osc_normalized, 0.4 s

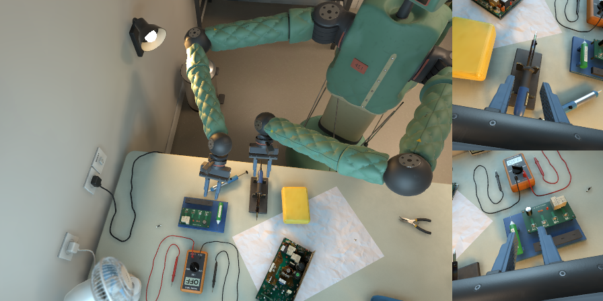R 881 -263 124, 68 24 -70, 35 -94 1, 32. L 693 -152 118, 58 34 -74, 50 -87 0, 42. Base. Camera 1157 40 1257, -36 -29 -89, -58 82 -3

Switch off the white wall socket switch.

[0.229, -0.508, 0.157, -0.011, -0.110, -0.422, 0.41, -0.079, -0.042, 0.244, 0.000, 0.000, 0.000, 0.24, 0.000, 0.000, 0.000]
